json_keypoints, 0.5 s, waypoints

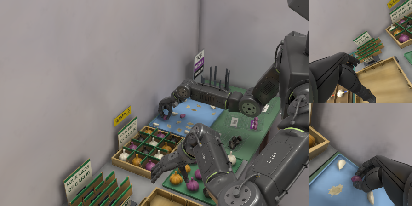R 574 -415 31, 4 -2 -100, 92 -40 4, 12, tips 13 27 105, 20 51 106, 5 52 106, -8 34 52, -18 33 47. L 438 181 198, 0 0 -100, -100 0 0, 81, tips 13 10 103, 18 -89 104, 3 -90 105, -11 -90 102, -24 -88 86. Base. Camera 264 1099 1033, 20 -83 -52, -98 -22 -3
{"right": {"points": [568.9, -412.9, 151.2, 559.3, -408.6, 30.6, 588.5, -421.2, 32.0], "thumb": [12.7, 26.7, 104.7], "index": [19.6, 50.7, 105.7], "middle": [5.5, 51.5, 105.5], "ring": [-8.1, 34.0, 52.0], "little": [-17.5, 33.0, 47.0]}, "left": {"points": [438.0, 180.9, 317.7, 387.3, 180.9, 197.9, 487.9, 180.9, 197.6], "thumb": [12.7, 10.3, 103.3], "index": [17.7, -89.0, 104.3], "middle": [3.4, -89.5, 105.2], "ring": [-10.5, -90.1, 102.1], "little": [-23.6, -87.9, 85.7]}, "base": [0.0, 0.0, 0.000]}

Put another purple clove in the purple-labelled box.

{"right": {"points": [451.6, -422.5, 170.3, 445.7, -421.4, 50.0, 464.7, -427.3, 50.7], "thumb": [13.4, 34.3, 103.1], "index": [19.1, 48.3, 105.0], "middle": [5.2, 47.6, 104.0], "ring": [-8.2, 34.9, 50.7], "little": [-17.5, 34.0, 45.8]}, "left": {"points": [436.7, 181.2, 318.1, 386.3, 181.1, 198.2, 486.9, 181.2, 198.1]}, "base": [-0.1, 0.0, 0.000]}
